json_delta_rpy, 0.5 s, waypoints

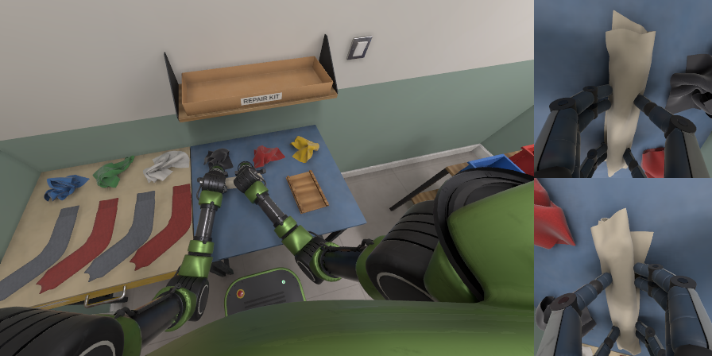R 588 -36 807, 25 -1 -97, -97 6 -25, 29, tips 0 -23 145, 12 23 146, -12 23 146. L 597 83 807, 24 -1 -97, 97 -5 24, 29, tips 0 23 145, 12 -23 146, -12 -23 146. Base. Camera 100 -16 1604, 51 -12 -85, -23 -97 0

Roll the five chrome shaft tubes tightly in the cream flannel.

{"right": {"position": {"x": -0.4, "y": -0.4, "z": -0.4}, "grip": 0.22, "thumb": {"thumb_x": 0.0, "thumb_y": -0.1, "thumb_z": 0.0}, "index": {"index_x": 0.0, "index_y": -1.6, "index_z": -0.2}, "middle": {"middle_x": 0.0, "middle_y": -1.3, "middle_z": -0.2}}, "left": {"position": {"x": -0.1, "y": 0.3, "z": -0.7}, "rotation": {"roll": -0.1, "pitch": -0.2, "yaw": 0.0}, "thumb": {"thumb_x": 0.0, "thumb_y": 0.4, "thumb_z": 0.0}, "index": {"index_x": 0.0, "index_y": -0.7, "index_z": 1.0}, "middle": {"middle_x": 0.0, "middle_y": 1.2, "middle_z": 0.1}}, "base": {"forward": 0.4, "left": -0.5, "turn_left": 0.0}}
